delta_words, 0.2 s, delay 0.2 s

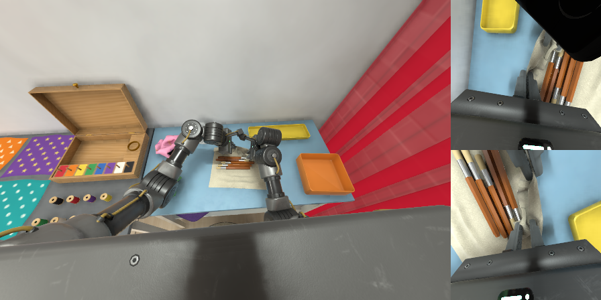R 121 656 396, -22 96 20, 13 -17 98, 17. L 38 630 431, 40 86 31, 1 34 -94, 2. Base. Head -5 57. Camera 688, 0 84 54, 100 0 0

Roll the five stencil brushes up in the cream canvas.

R near 1 cw 1 close 6 L right 0 open 1 B500500500 E501500
